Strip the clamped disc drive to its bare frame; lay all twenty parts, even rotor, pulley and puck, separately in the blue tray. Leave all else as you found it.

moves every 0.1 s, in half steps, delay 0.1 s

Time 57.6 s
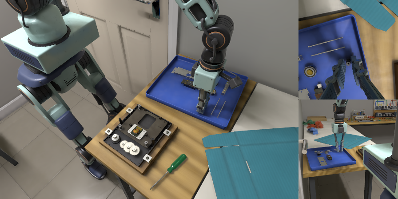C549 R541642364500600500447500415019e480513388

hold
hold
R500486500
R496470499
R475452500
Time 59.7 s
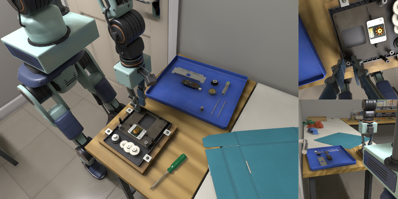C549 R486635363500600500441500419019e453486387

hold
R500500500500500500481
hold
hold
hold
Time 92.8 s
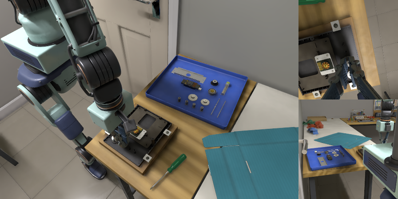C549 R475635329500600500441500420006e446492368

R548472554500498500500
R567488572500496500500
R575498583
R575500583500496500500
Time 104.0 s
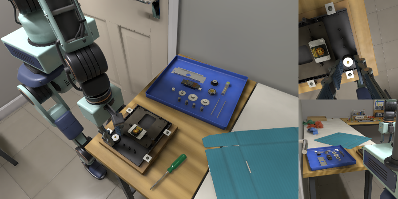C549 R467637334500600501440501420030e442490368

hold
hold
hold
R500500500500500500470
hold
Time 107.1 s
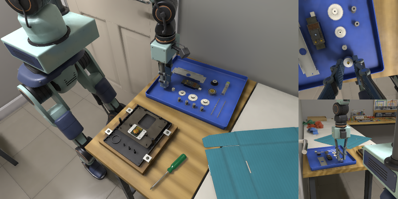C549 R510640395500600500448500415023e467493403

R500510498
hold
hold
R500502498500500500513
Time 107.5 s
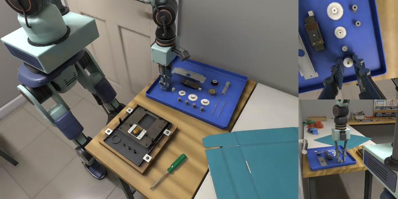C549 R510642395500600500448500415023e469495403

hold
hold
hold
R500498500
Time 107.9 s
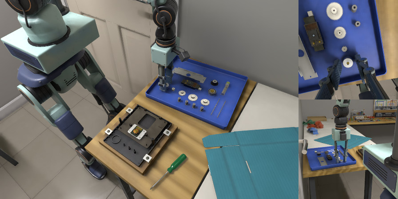C549 R510642395500600500448500415036e469495403

hold
hold
hold
R500488500
R500472498
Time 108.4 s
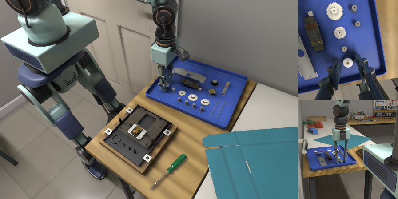C549 R510642395500600500448500415036e469495403

R499456480499508502500
R502448456495520503500
R505462429491542506500
R507480410488562509500
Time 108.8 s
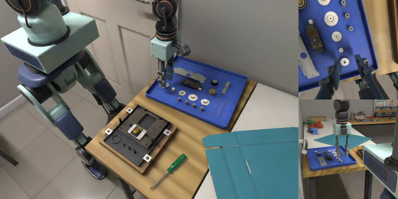C549 R510634390499600498442498419036e464490403

R507494402484570510500
R506498398480574509500
R506500398477574506500e546544520
R506500396474574504500
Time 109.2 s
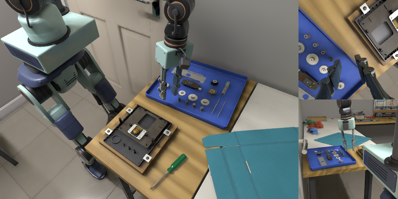C549 R512631369489599490411486458036e470495405

R506500398472572503500
R506500398471570501500
R506500398471568499500
R506500396466570496500
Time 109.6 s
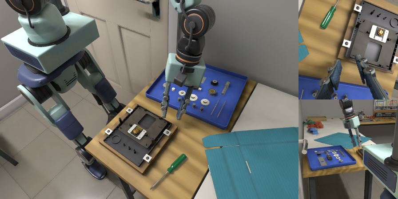C549 R513631347478596480403481514036e480506406

R505500400466566494500
R506500406466560494500
R505506420474544496500
R503512437483528496500
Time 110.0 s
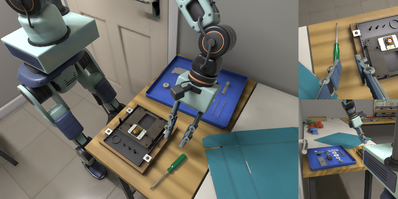C549 R515631325468590471422493562036e489522403

R501514461491514496500
R502514481
R501510494
hold
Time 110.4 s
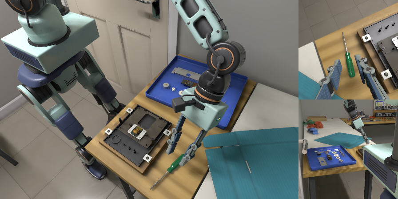C549 R515633316466588468431499573036e491530398

hold
hold
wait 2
R502500501
R502498501
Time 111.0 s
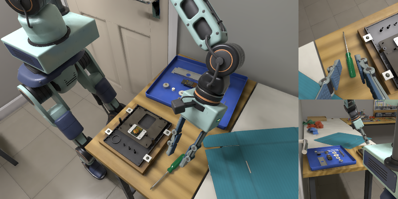C549 R515634316466588468431500572036e491530398

hold
hold
hold
R498512499498502500500
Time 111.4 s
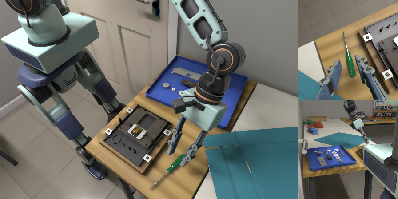C549 R515634316466589468431500572036e491530398

R495526497
R495540497500502500500
R498544499
R500536500500502500500
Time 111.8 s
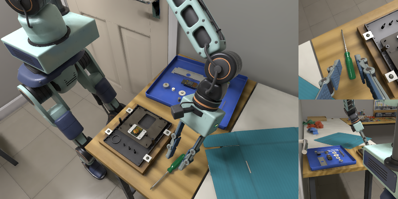C549 R514640315466588468432500573036e492533398

R500522500
R500510500
hold
hold
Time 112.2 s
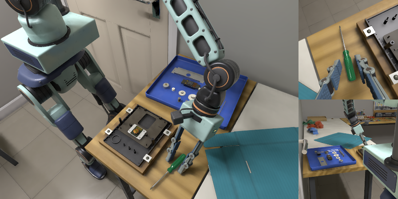C549 R514644315465588468433500574036e493537397

R500502500500500500464
hold
hold
hold
R500502500
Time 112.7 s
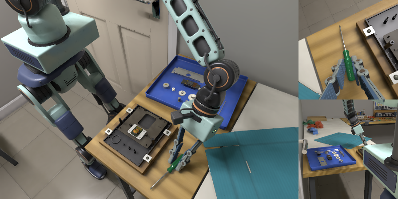C549 R514645315465588468433500574017e493537397

hold
hold
hold
R500488500
R500474500500504498500
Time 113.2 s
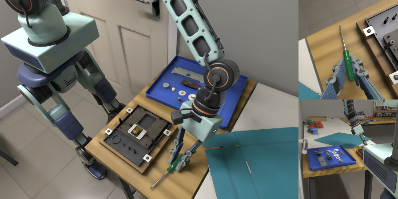C549 R514644315465588468433500574016e493537397

R502460500499520486500
R502456500496540476500
R502456500497552472500
R506458501499556469500
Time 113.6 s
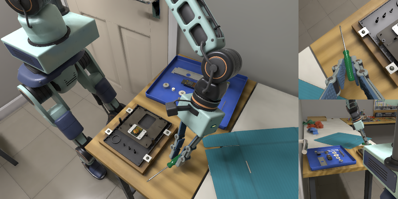C549 R515636315470592473449509586016e491531397

R510460500499558469500
R512464499501558471500
R518466500504560472500
R524470498505560476500
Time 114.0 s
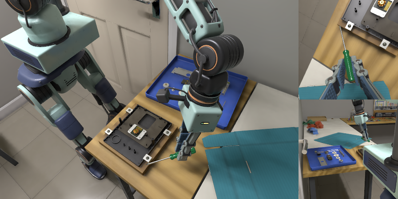C549 R517628315482597484494515599016e487523394

R532478496507558478500
R536490497509558477500
R531508499509560479500
R525524500510556483500
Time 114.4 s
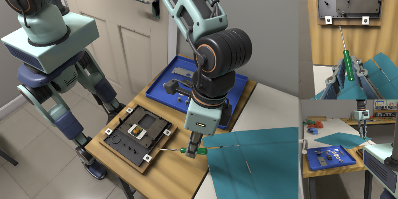C549 R524624315494600495539507592016e485522389

R513534501507536488500
R499536504503516495500
R490526509
R484514512
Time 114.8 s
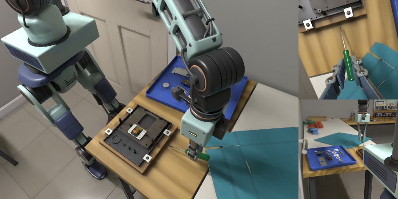C549 R526631316500600500560500580016e485525385

R486498510500500500500
R486484510
R481472515
R474462521
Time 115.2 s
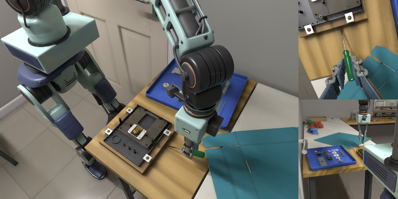C549 R523630317501600499560500580016e485522387

R469460524
R465464525
R465470527
R461474528503500503500
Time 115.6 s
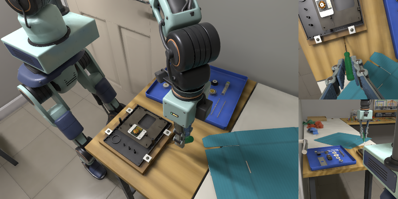C549 R517622322501600499560500580017e482513392

R460478530
R461484528e486470526
R469490524e489478523
R479496515e491486514
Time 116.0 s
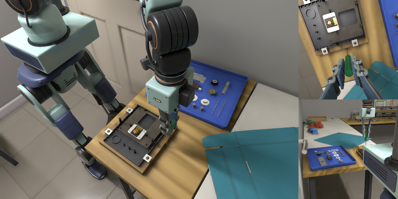C549 R508618328500600500560500580016e478505398

R489500507e496494507
Re500498502
hold
hold
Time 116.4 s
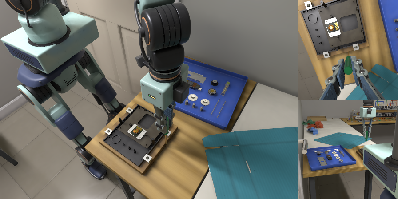C549 R506617330499600500560500580016e477503400

R500488500
R498472500
R492448502500502498500
R483434504500506498500
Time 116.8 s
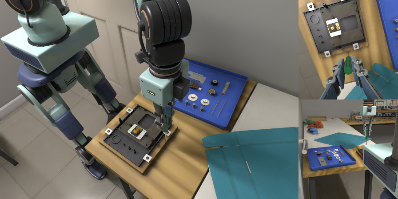C549 R506613330499600500560500580016e476502400

R459432508500508500500
R435446512500508502500
R423474512502506501500
R425502512502506501500
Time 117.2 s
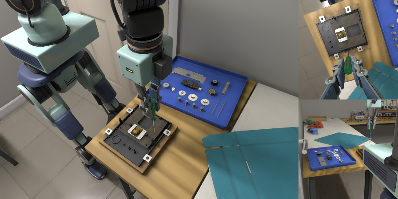C549 R496600332500600500564500577016e467492405

R450528506500506502500
R479538505
R494534501
R500522500
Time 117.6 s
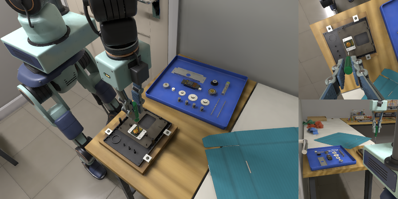C549 R487606333500600500566500575016e464490404

R500510500
hold
R500500500
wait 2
R498504500
R498506500
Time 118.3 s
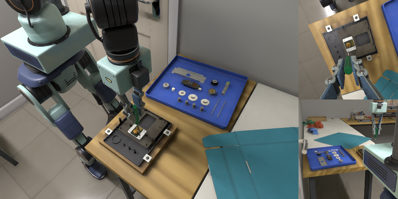C549 R487608333500600500566500575016e465491404

R498506500
R498504500
R500504500
R500506500
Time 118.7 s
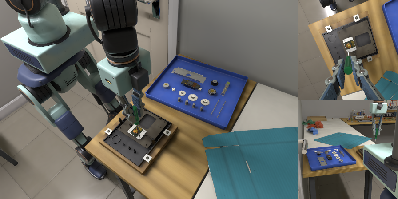C549 R486609333500600500566500575016e466491403

hold
hold
hold
R502500500
R502502500
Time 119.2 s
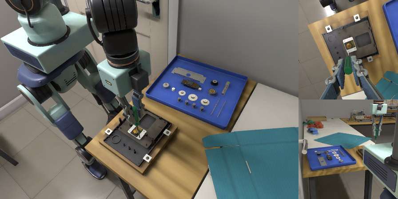C549 R486610333500600500566500575016e466491403

hold
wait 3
R498500500
hold
R498502500
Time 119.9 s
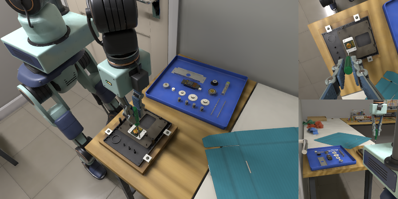C549 R486610333500600500566500575016e466491403

hold
R500502500
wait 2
R500506500500482500500
R500508498500460500500
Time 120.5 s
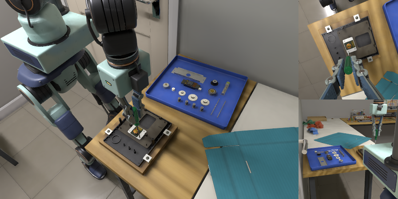C549 R486611334500600500566500575016e466491403

R501508498500430500500
R501508498500404500500
R501508498500392500500
R501508498500390500500
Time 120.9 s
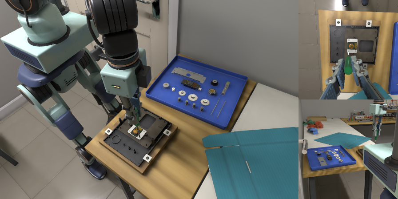C549 R486611333500600500524500597016e462489400

R504508499500388500500
R504508499500386500500
R504508501500386500500
R502508501500386500500
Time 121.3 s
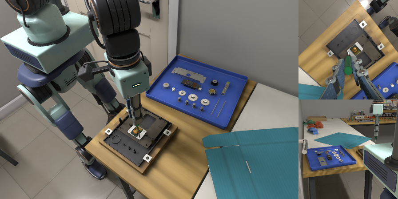C549 R487611333499600500445499584016e456486394

R502508501500388498500
R500506502501388498500
R500506502502388500500
R500506502500388500500
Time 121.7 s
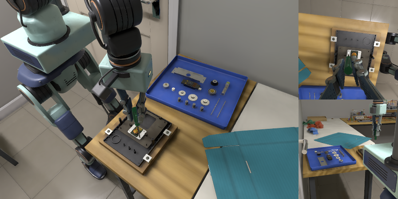C549 R487611333500600500401500516016e451484390

R500506502500388500500
R500506500502390500500
R500506500502390501500e485500481
R500504500500396500500
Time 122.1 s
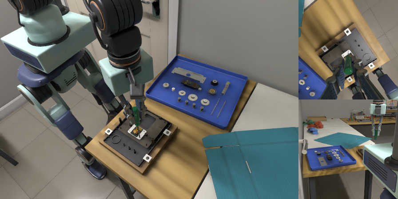C549 R487611333500600500422500438016e446483385

R500498502500434500500
R500490500500474500500
hold
R500496500
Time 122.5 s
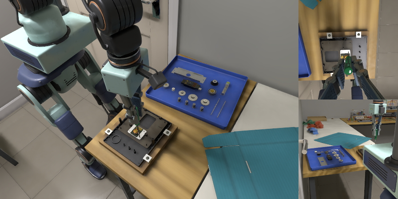C549 R487610333500600500461500408016e443482383

hold
hold
R500500500500548500500
R498500500500598500500
R500500500500614500500
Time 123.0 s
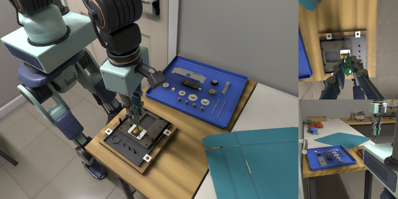C549 R487609333500600500449500414016e444482384

R500500500500614500500
R500500500500614500500
R500500500500616498500
R500500500500614498500
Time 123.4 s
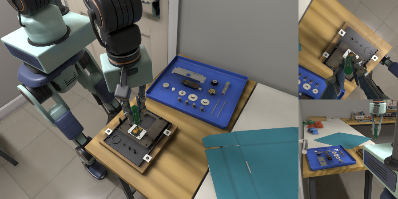C549 R487609333500600500401500483016e448483388

R500500500500614500500
R500500498500614500500
R500500498500616500500
R498502500500616500500e531514527
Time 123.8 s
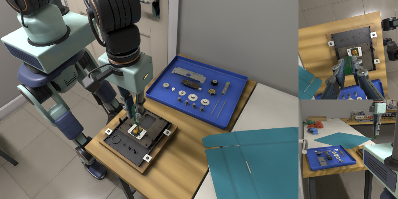C549 R487609333500600500423500563016e453484393

R500502500500616500500
R500502500500614500500
R498502500500614500500
R498502500500618500500
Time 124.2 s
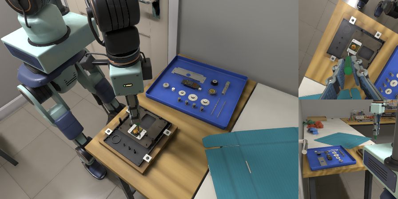C549 R487609333500600500498500600016e459487398

R500500502500610500500
R502500500500568500500
R500500500
hold
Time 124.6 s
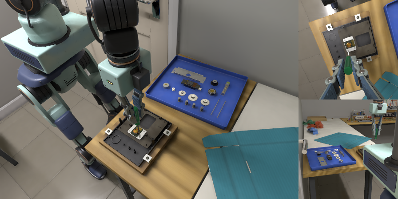C549 R487609333500600500565500576016e465491403

R500500500500500500500
hold
hold
R498502500
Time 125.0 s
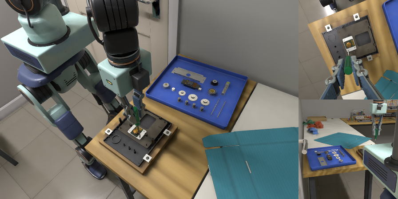C549 R487610333500600500567500575016e465491403

R497504503
R499504502
R500504500
hold
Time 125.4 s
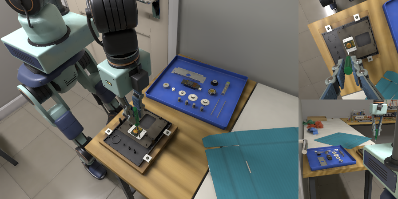C549 R486610333500600500567500575016e465491403

R500502500
hold
hold
R500504500500482500500
R500506498500460500500
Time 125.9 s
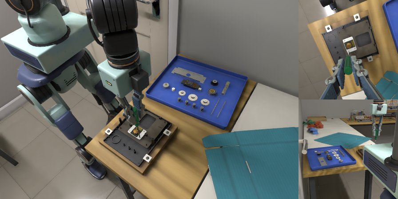C549 R486610333500600500565500576016e465491403

R501506498500426500500
R501506498500398500500
R501506498500384500500
R501506498500382500500
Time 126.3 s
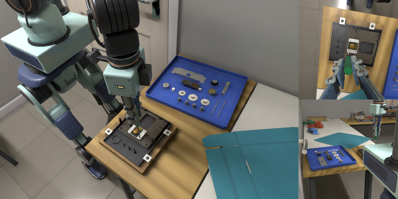C549 R487610333500600500510500599016e461489399

R502506500500382500500
R502506500500380500500
R502506500500380498500
R500506500502378500500
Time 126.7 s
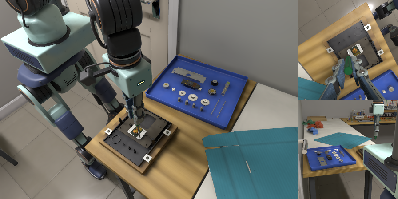C549 R487610333499600500430500571016e455486394

R500506502500380500500
R500506502500380500500
R500506502502382500500
R500506500502380500500
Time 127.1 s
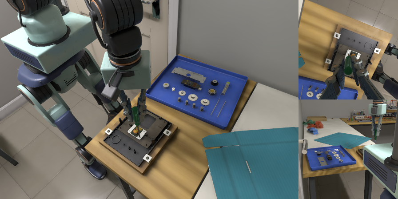C549 R487610333499600499400499491016e449484389

R498506500502380500500
R499506502500380500500
R499506502500382500500
R498506500500382500500
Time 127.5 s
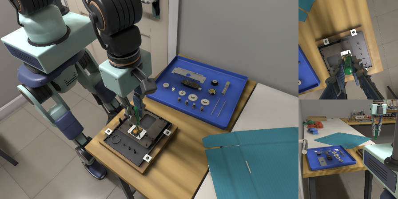C549 R487610334500600499445499416016e444483384

R498506500500380502500
R498506499500380502500
R498506499500380502500
R498506499500382500500e485502481
